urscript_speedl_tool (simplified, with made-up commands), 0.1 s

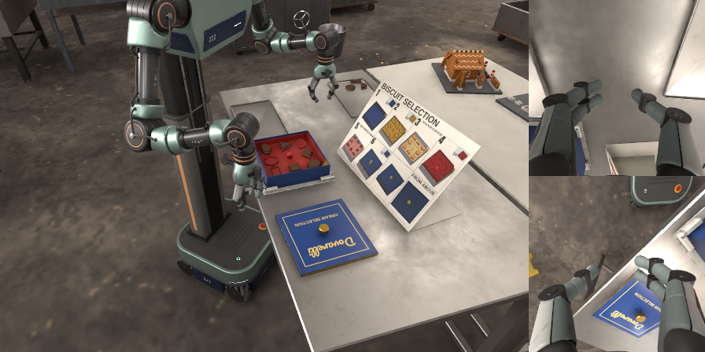R -72 720 739, 0 100 0, 51 0 86, 50, tips 0 -34 145, 12 33 146, -12 33 146. L 212 726 1338, 0 100 0, 98 0 21, 40, tips 0 29 145, 12 -28 147, -12 -28 146. Base. Camera 822, -2 65 76, 100 4 0

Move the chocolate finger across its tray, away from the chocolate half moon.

right: speedl(in_tool([0.000, 0.006, -0.002, 0.00, 0.00, 0.00]), a=5)
right: rq_move(155)
right: set_thumb([0.000, 0.000, 0.000])
right: set_index([0.000, 0.000, 0.000])
right: set_middle([0.000, 0.000, 0.000])
left: speedl(in_tool([0.086, 0.127, 0.025, 0.01, 0.01, -1.25]), a=5)
left: rq_move(154)
left: set_thumb([0.000, 0.051, 0.000])
left: set_index([0.000, -0.050, 0.000])
left: set_middle([0.000, -0.049, 0.000])
set_base([0.000, 0.000, 0.00])
